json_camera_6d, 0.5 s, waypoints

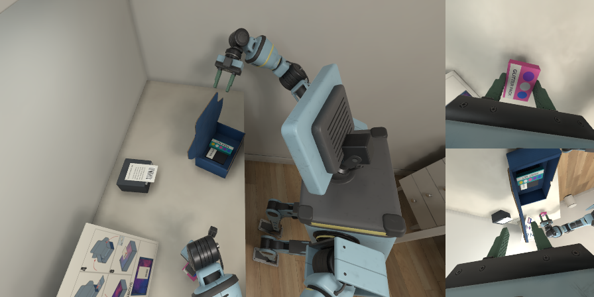R -5 -265 884, -35 93 12, 91 37 -18, 47. L -90 400 706, -18 60 78, 77 58 -27, 53. Base. Camera 863, 11 -54 -83
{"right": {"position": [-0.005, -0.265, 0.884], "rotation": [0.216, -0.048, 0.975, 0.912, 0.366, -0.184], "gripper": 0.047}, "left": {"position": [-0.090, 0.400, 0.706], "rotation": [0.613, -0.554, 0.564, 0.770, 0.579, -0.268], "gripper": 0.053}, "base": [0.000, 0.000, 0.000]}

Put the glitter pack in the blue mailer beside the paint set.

{"right": {"position": [-0.005, -0.265, 0.884], "rotation": [0.216, -0.048, 0.975, 0.912, 0.366, -0.184], "gripper": 0.047}, "left": {"position": [-0.075, 0.277, 0.701], "rotation": [0.837, -0.323, 0.443, 0.511, 0.751, -0.418], "gripper": 0.044}, "base": [0.000, 0.000, 0.000]}
